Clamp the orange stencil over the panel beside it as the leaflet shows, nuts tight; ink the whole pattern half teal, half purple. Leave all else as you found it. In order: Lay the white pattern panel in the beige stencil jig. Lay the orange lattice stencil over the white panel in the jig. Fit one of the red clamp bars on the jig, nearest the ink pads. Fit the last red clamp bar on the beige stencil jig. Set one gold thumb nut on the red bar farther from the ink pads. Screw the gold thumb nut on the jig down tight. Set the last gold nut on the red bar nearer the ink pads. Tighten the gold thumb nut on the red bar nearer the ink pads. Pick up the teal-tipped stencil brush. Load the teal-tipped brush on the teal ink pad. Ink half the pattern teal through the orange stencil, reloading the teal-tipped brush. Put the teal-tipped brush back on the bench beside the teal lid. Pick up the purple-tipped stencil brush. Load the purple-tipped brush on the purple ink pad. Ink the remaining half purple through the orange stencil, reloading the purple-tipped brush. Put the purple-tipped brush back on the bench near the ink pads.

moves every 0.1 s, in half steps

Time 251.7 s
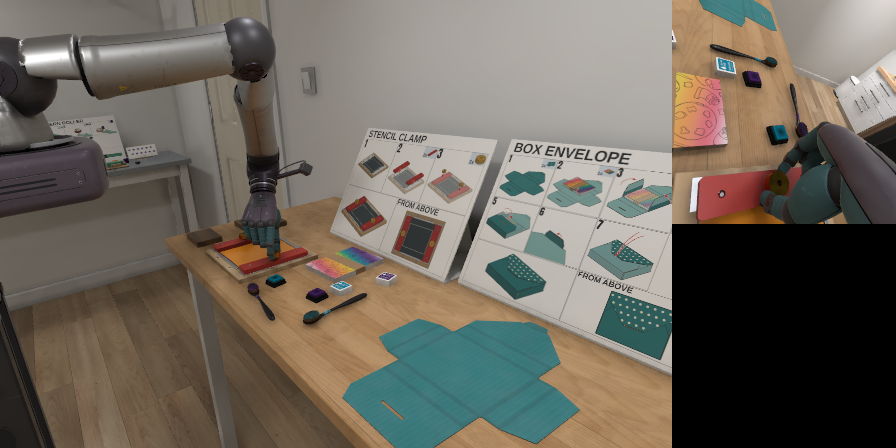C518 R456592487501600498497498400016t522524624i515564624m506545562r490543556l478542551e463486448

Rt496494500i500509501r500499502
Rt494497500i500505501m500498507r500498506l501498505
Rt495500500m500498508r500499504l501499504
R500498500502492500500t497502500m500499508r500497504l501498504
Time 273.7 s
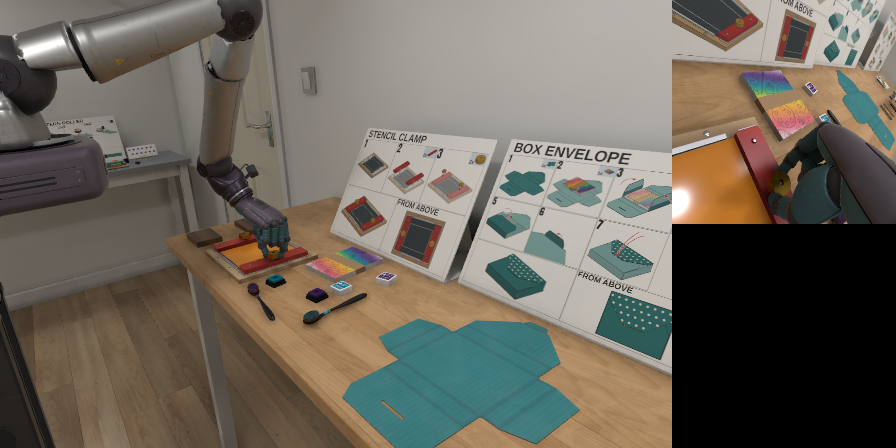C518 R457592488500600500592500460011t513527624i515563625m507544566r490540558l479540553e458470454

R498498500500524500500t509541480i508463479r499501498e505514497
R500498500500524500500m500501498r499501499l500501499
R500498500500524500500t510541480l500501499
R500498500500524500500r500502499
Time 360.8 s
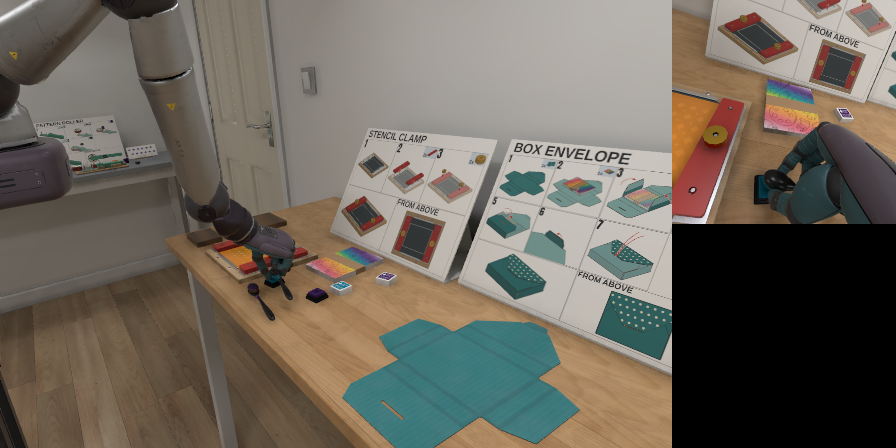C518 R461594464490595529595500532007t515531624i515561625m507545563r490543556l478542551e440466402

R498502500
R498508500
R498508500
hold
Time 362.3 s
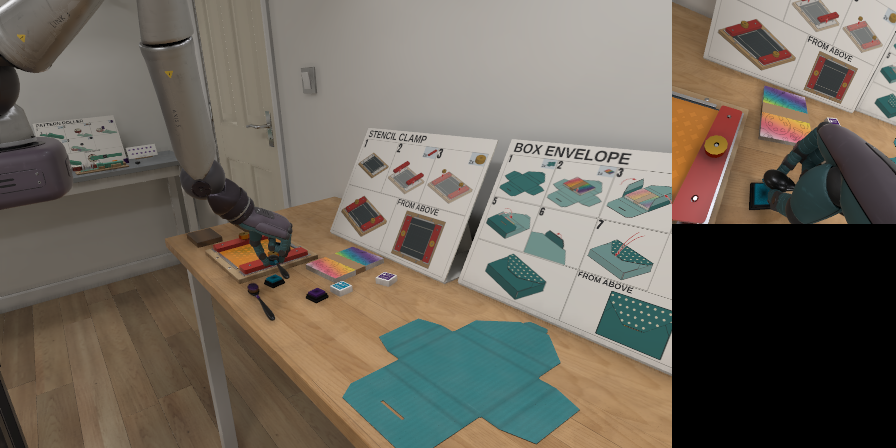C518 R460586466494598518595500531007t515531624i516560625m507545563r490543556l478542551e440455413

R485446566475516494500
R483460593479524495500
R479476614480530497500
R478488627482534498500e437482694
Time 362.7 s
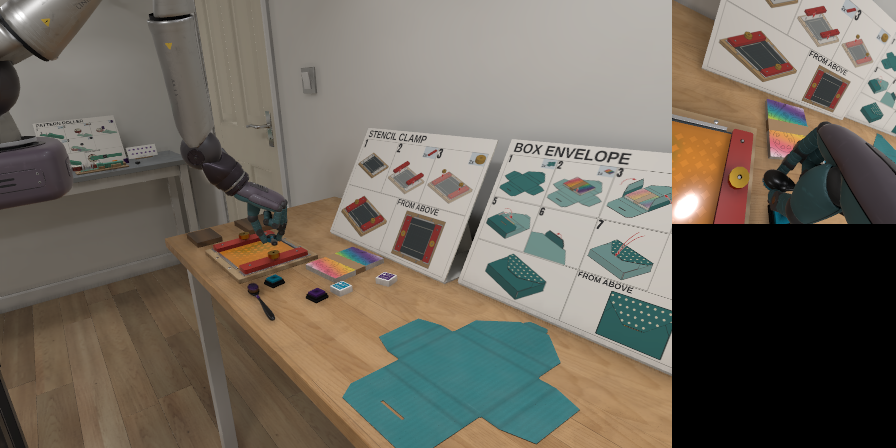C518 R458580479498600507598500519007t515531624i516560625m507545563r490543556l478542551e433443445

R477496632484534498500e431498676
R476504630486532499500e433514652
R476518622486532499500e447536627
R478534612487530501500
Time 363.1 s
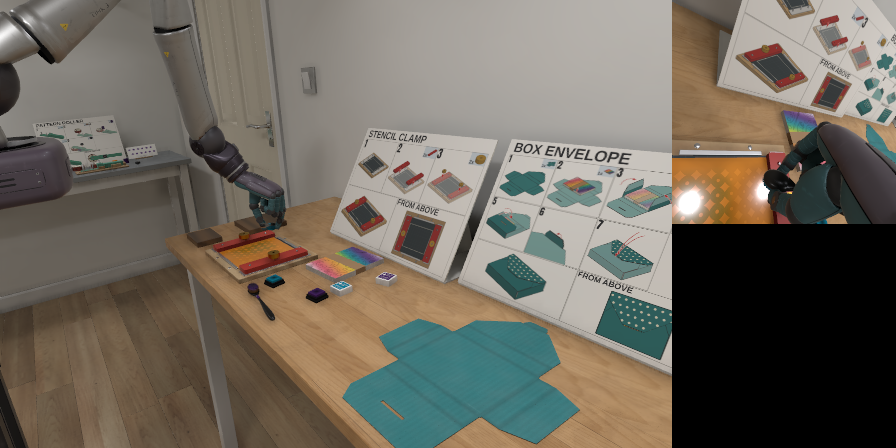C518 R455581504500600497600499497007t515531624i516560625m507545563r490543556l478542551e422445472

R479552590489526501500
R485558566491520502500
R490554541
R494540523498506500500
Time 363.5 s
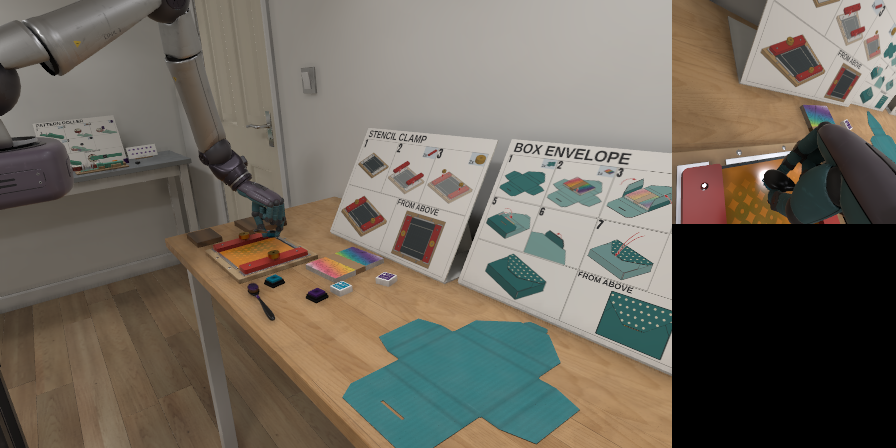C518 R452590515499600492599500486007t515531624i516560625m507545563r490543556l478542551e420457484

R498526510
R500514502500502500500
R500506498
hold
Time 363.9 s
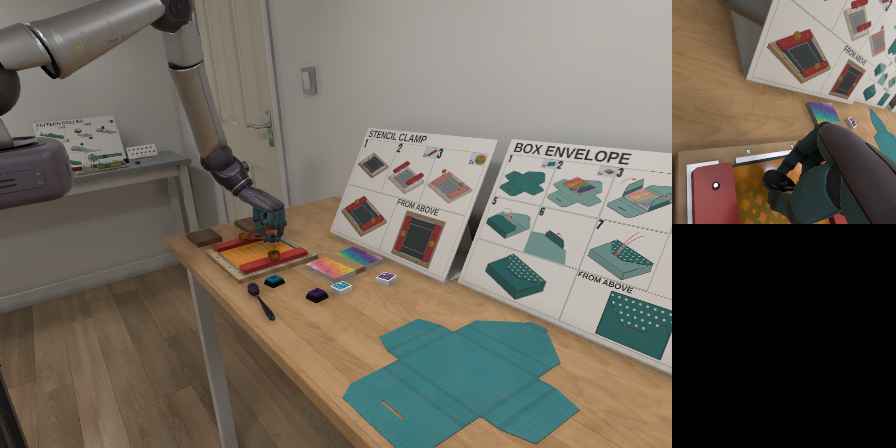C518 R452593516499600492599500485007t515531624i516560625m507545563r490543556l478542551e421461486

Rt502514496i502487496
hold
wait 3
R501498496
hold
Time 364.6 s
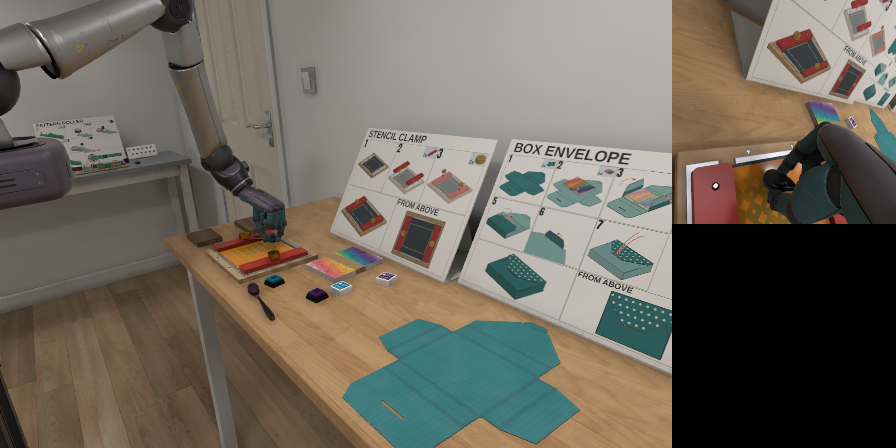C518 R452593516499600492599500485007t515531624i515561626m507545563r490543556l478542551e421461486

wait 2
R501498496
hold
R501500496
hold
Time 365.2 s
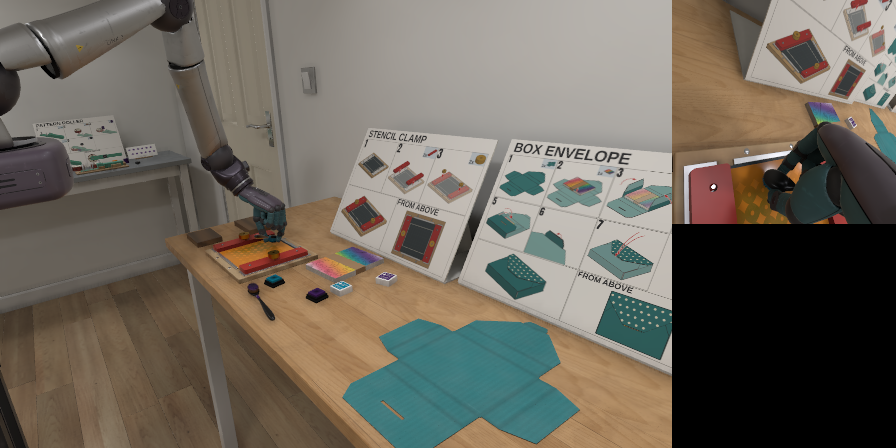C518 R452593516499600492599500485007t515531624i515561626m507545563r490543556l478542551e421461486

R499502498
hold
hold
R500500498
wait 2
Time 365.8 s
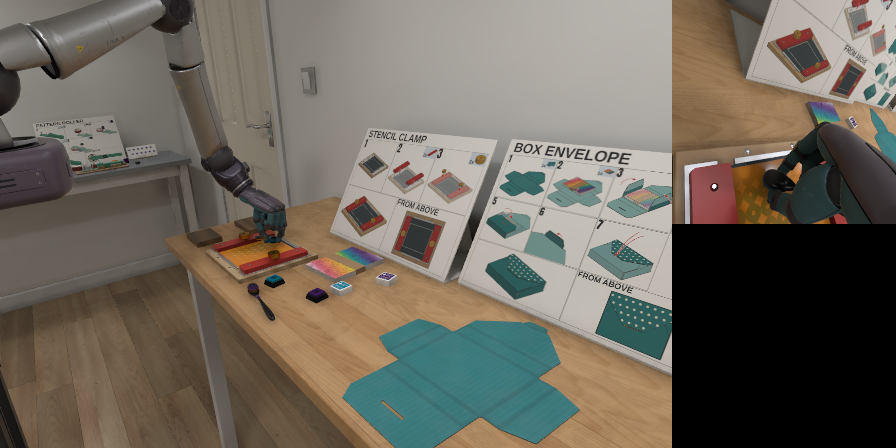C518 R452594516499600492599500485007t515531624i515561626m507545563r490543556l478542551e421461486

R499500498
R499498498
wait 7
R499500496
hold
R499502496
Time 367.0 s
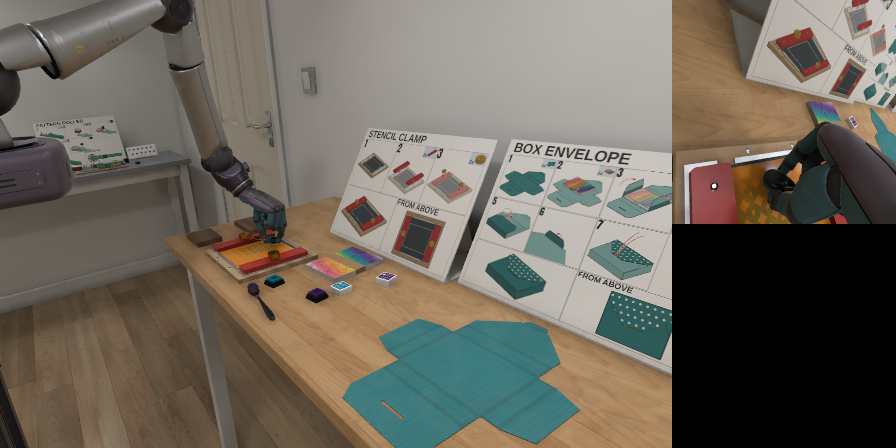C518 R452594516499600492599500485007t515531624i515561626m507545563r490543556l478542551e421461486

hold
hold
R500500498
hold
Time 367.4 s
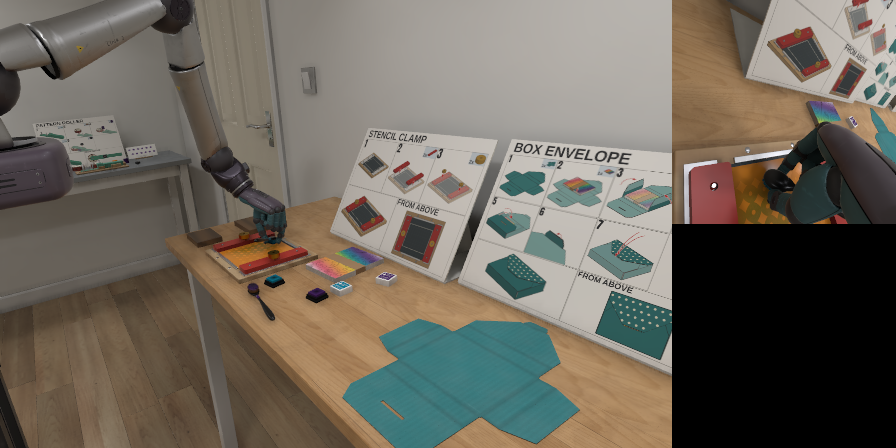C518 R452594516499600492599500485007t515531624i515561626m507545563r490543556l478542551e421461486

R500502498
hold
R499502498
R499498498
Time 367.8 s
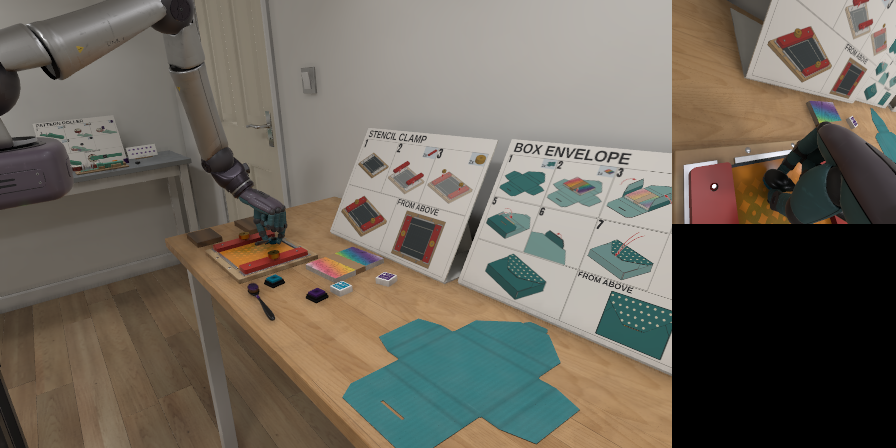C518 R452594516499600492599500485007t515531624i515561626m507545563r490543556l478542551e421462486

hold
hold
hold
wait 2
R492500492
